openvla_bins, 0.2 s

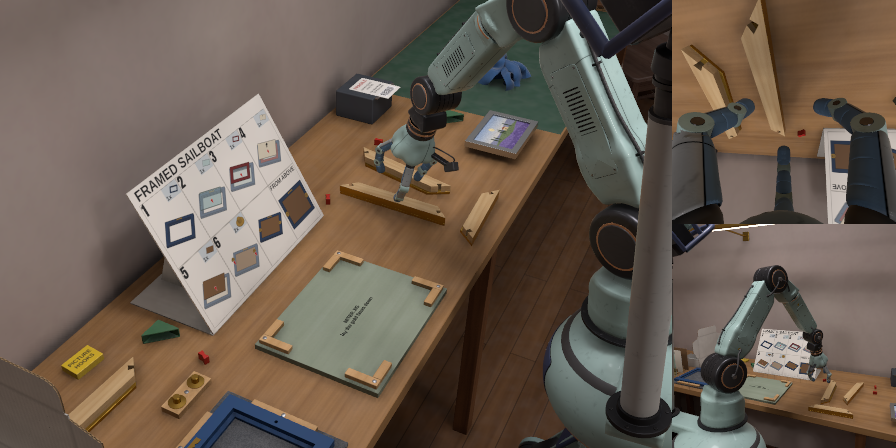R 134 -94 1696, -21 60 77, -89 20 -40, 75, tips 0 -46 147, 40 23 147, -40 23 147. Base. Camera 1021, 0 -81 -59

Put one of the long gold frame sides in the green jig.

132 107 163 126 116 100 135 128 128 128 128 128 128 128 128 128 128 128 128
